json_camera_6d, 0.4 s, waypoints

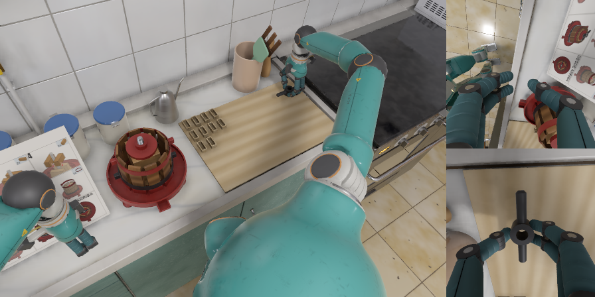R 252 -228 1238, -7 57 82, 54 71 -45, 23, tips 0 -20 145, 12 20 147, -12 19 146. L -310 192 708, -2 52 85, -65 -66 38, 21, tips 0 19 146, 12 -19 147, -12 -18 147. Base. Camera 924, 6 -58 -81
{"right": {"position": [0.252, -0.228, 1.238], "rotation": [0.838, -0.408, 0.362, 0.541, 0.710, -0.451], "gripper": 0.023, "thumb": [0.000, -0.020, 0.145], "index": [0.012, 0.020, 0.147], "middle": [-0.012, 0.019, 0.146]}, "left": {"position": [-0.310, 0.192, 0.708], "rotation": [-0.763, 0.543, -0.350, -0.646, -0.660, 0.383], "gripper": 0.021, "thumb": [0.000, 0.019, 0.146], "index": [0.012, -0.019, 0.147], "middle": [-0.012, -0.018, 0.147]}, "base": [0.000, 0.000, 0.000]}

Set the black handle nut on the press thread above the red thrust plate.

{"right": {"position": [0.214, -0.231, 1.127], "rotation": [0.557, -0.653, 0.514, 0.827, 0.493, -0.271], "gripper": 0.008, "thumb": [0.000, 0.006, 0.133], "index": [0.012, -0.002, 0.138], "middle": [-0.012, 0.001, 0.139]}, "left": {"position": [-0.310, 0.192, 0.708], "rotation": [-0.763, 0.544, -0.350, -0.646, -0.660, 0.383], "gripper": 0.021, "thumb": [0.000, 0.019, 0.146], "index": [0.012, -0.019, 0.147], "middle": [-0.012, -0.019, 0.147]}, "base": [0.000, 0.000, 0.000]}
